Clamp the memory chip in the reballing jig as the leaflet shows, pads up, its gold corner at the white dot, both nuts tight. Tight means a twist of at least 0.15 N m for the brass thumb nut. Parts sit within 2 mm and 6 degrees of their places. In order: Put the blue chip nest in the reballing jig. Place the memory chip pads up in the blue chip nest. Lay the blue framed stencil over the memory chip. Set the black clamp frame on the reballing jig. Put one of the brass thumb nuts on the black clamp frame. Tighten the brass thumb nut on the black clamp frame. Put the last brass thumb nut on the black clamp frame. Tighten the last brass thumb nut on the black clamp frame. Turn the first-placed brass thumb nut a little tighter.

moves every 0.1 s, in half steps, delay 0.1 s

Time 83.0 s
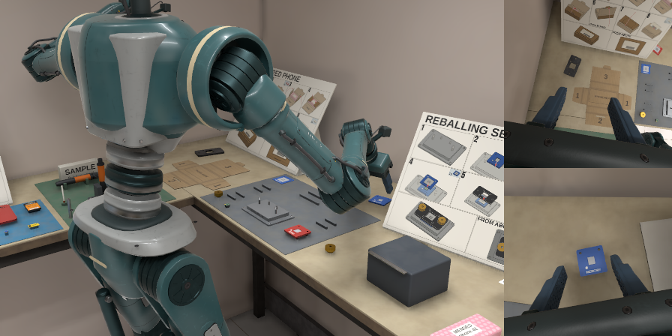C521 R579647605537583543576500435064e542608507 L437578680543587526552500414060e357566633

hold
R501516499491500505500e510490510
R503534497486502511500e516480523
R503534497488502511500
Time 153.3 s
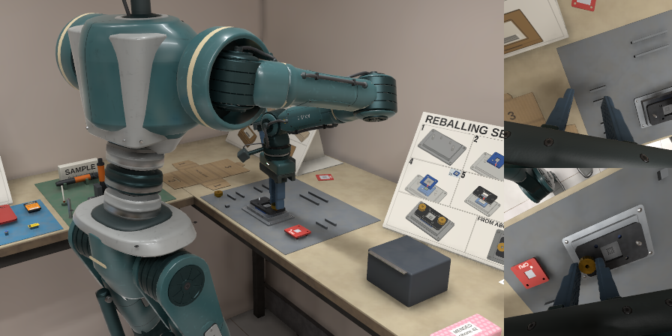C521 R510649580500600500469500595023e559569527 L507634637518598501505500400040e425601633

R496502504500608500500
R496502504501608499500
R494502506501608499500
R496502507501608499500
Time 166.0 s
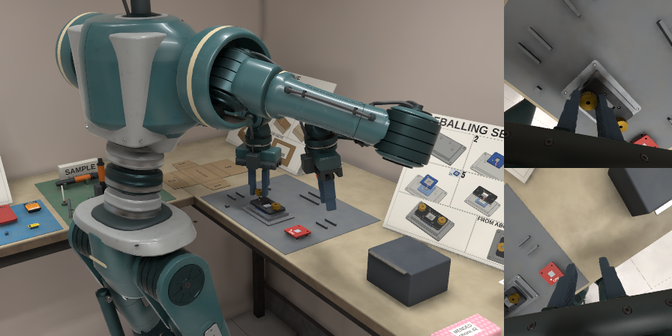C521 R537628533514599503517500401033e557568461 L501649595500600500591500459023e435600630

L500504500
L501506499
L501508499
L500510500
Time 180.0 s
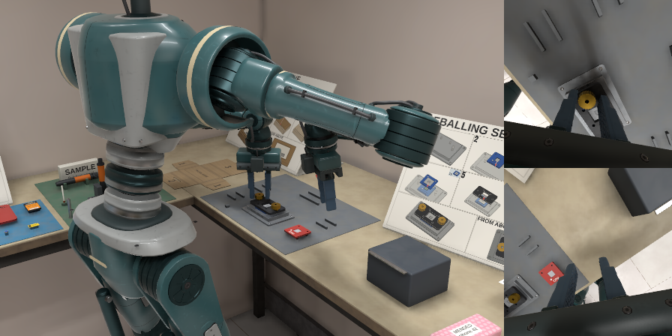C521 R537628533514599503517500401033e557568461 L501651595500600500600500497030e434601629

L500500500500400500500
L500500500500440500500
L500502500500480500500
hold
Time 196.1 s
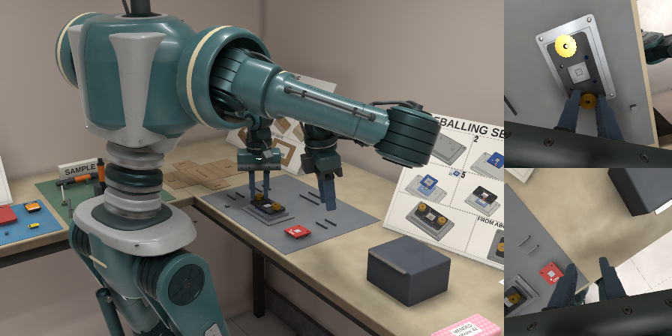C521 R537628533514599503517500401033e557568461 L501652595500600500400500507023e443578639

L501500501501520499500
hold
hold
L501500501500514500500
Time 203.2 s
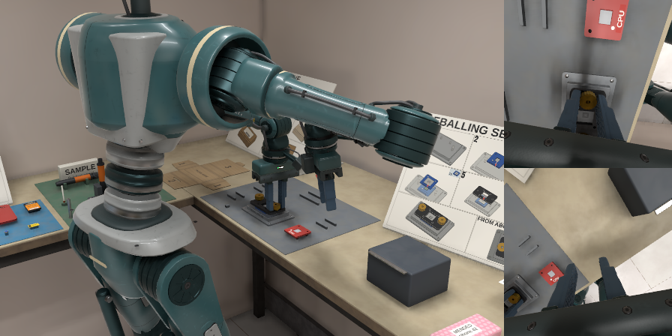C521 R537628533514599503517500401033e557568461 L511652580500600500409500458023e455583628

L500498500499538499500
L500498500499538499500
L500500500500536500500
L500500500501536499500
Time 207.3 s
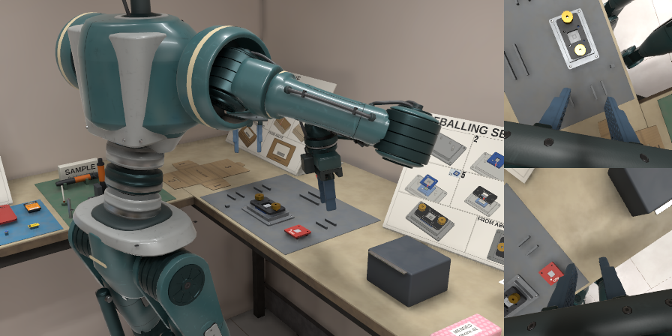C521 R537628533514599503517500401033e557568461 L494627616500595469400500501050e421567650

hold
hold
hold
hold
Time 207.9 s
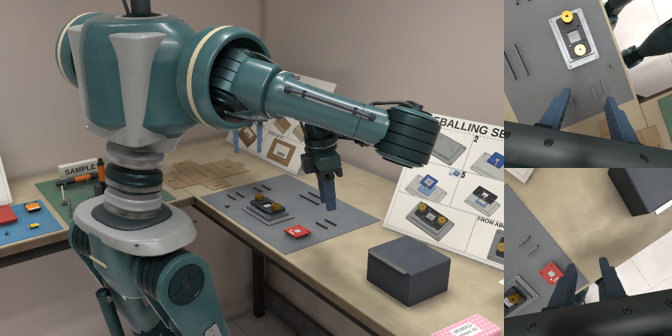C521 R537628533514599503517500401033e557568461 L494627616500595469400500501050e421567650

done
